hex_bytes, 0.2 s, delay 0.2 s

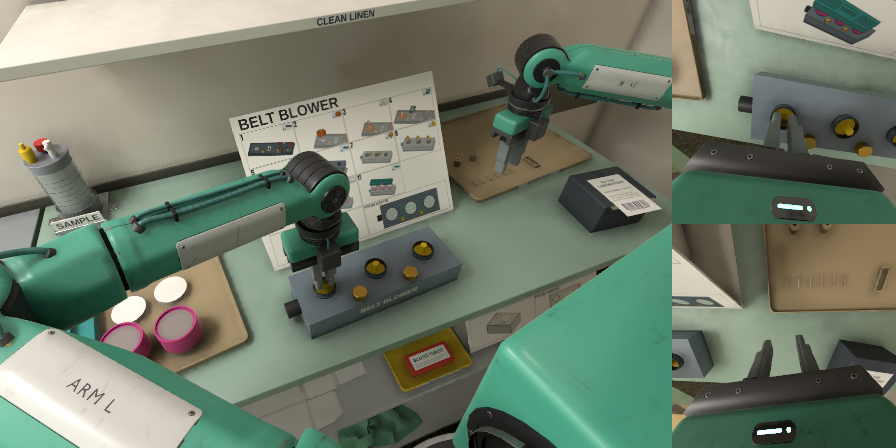R 336 490 662, 0 100 -1, 83 0 56, 34. L -42 536 409, -1 100 0, 92 1 40, 11. Base. Camera 610, -3 70 71, 100 4 0

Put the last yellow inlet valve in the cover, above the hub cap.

800800800800800800B068057FE7F8800800800C48800800800
